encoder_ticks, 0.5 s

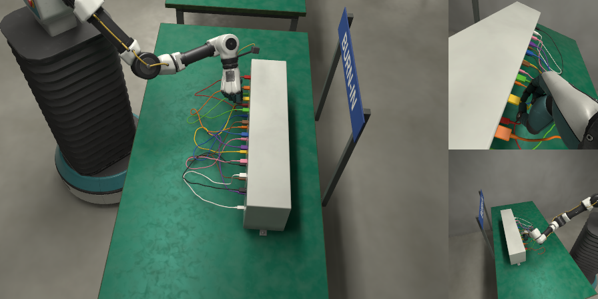R joints 17 40 73 -2 -102 127, 369 -643 108, 20 -22 -95, -74 -67 0, 0, tips 17 37 107, 19 52 108, 7 44 64, -10 41 57, -21 41 52. Torso joints 386. Base. Camera -415 -1421 1344, 39 42 -82, 77 -64 3
2239,2502,2880,2027,889,3498,0,17,37,107,19,52,108,7,44,64,-10,41,57,-21,41,52,386,0,0,2048

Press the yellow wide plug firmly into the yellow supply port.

2284,2497,2829,2026,890,3476,0,20,58,93,24,32,93,7,45,63,-10,44,56,-22,42,51,386,0,0,2048
